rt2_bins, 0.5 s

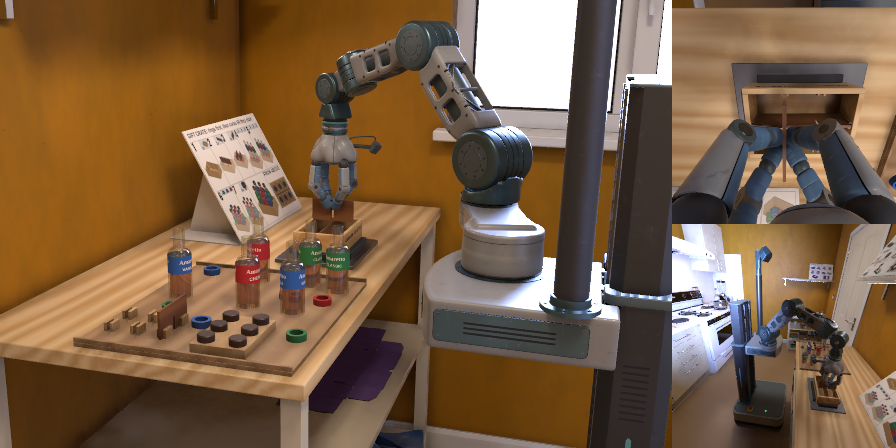R 489 -392 917, 1 0 -100, 69 72 1, 4, tips 0 -11 156, 12 0 155, 0 12 156, -11 0 156. Base. Camera -69 1365 1331, 29 -93 -25, -95 -30 1

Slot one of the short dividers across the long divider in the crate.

0 128 128 120 128 128 128 255 128 128 128 128 128 128 128 128 128 128 128 128 128 128 128
